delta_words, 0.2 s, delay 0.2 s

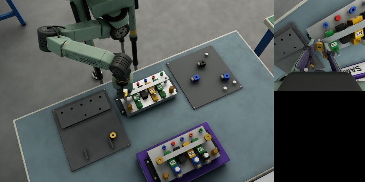R -79 1053 509, 0 100 0, 100 0 -5, 25. Base. Camera 1149, -2 90 44, 100 2 0

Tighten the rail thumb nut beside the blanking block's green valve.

R right 0 cw 56 close 25 B500500500
